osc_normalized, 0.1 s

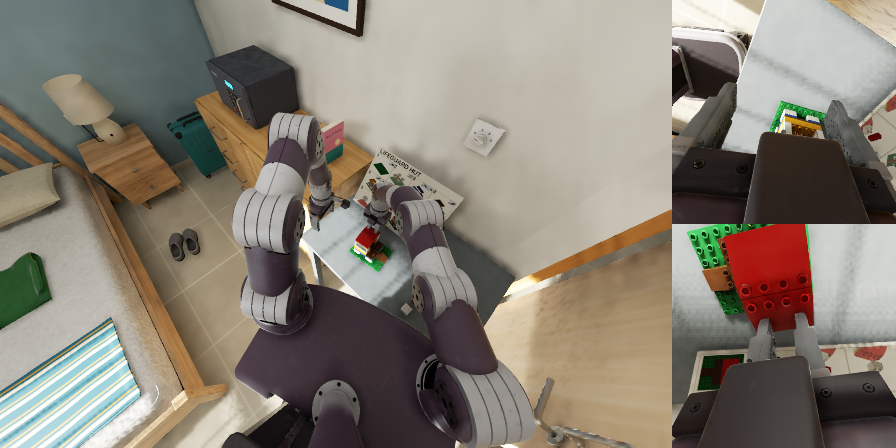R 513 100 130, -1 0 -100, 23 97 0, 24. L 420 286 205, 1 0 -100, 100 -9 1, 94. Base. Camera 0 30 936, 48 23 -85, 43 -90 0

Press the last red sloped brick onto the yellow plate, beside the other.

[0.000, 0.000, 0.000, 0.000, 0.000, 0.000, 0.50, 0.000, 0.000, 0.000, 0.000, 0.000, 0.000, -1.00, 0.000, 0.000, 0.000]
